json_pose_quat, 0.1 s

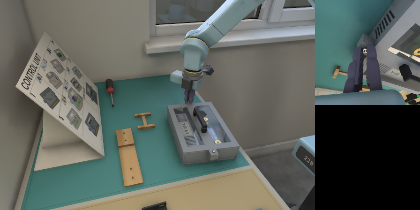R 454 -346 69, 1 1 -100, -62 79 0, 7. Base. Camera 738 264 495, -21 -80 -57, -97 25 1
{"arm": {"position": [0.454, -0.346, 0.069], "rotation": [0.004, -0.326, 0.945, 0.002], "gripper": 0.007}, "base": [0.000, 0.000, 0.000]}

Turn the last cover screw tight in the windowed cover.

{"arm": {"position": [0.455, -0.344, 0.068], "rotation": [-0.001, -0.070, 0.998, 0.004], "gripper": 0.000}}
